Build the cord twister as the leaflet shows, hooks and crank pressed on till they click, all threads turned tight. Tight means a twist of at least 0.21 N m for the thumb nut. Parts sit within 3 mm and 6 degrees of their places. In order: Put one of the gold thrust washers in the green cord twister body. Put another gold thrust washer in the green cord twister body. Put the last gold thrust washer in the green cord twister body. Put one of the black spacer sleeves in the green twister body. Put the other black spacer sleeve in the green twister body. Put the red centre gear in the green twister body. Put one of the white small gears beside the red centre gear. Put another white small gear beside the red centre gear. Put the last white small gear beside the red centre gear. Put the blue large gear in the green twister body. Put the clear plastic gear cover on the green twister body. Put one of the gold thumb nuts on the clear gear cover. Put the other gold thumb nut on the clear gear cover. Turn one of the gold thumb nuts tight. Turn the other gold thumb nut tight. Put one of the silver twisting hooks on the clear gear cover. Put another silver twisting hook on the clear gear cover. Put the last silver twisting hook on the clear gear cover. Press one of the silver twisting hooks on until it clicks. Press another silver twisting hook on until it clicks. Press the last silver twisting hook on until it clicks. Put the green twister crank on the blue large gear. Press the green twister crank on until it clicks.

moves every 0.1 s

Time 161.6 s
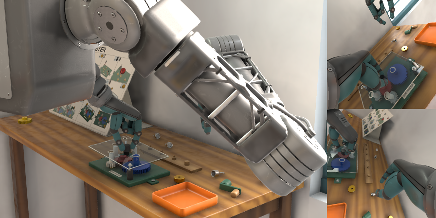C514 R526582540500600499490501599012t515528624i515566625m506543574r490540566e548562434 L476599560502600505406503466006t518469624i516441625m506455563r490457556e372526584

L500491500
hold
Lt501480493
hold
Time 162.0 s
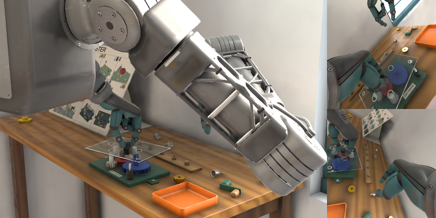C514 R526582540500600499490501599012t515528624i515566625m506543574r490540566e548562434 L476598560502600505406503466005t520468624i516441625m506455563r490457556e371526584

Lt498482494i503518493
Lt498485495i503516494
L500498500t497486496i502514495
Lt497488496i502513495
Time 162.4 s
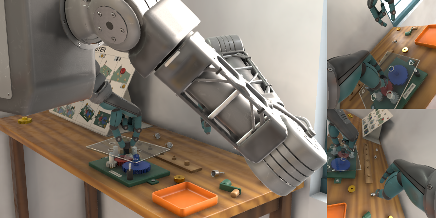C514 R526582540500600499490501599012t515528624i515566625m506543574r490540566e548562434 L476597560502600505406503466006t518469624i516441625m506455563r490457556e371526584

L500497501i502512496
Lt499488496i502511496
Lt500489497
hold
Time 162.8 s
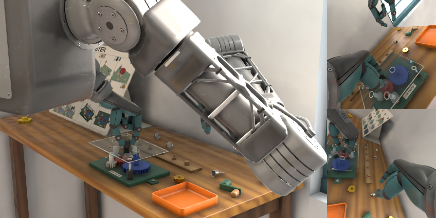C514 R526582540500600499490501599012t515528624i515566625m506543574r490540566e548562434 L476597560502600505406503466006t516469624i516441625m506455563r490457556e371525584

hold
L501497499498500500500i501511497
L501494499497500500500t500489497i501510497
hold
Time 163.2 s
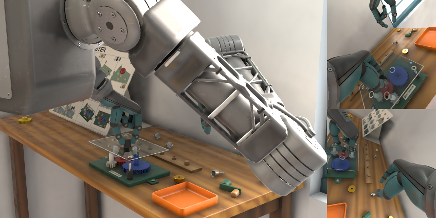C514 R526582540500600499490501599012t515528624i515566625m506543574r490540566e548562434 L476596559502600503406503466006t516469624i516440626m506455563r490457556e371525584

Li502511496
hold
hold
L500499500499499499500
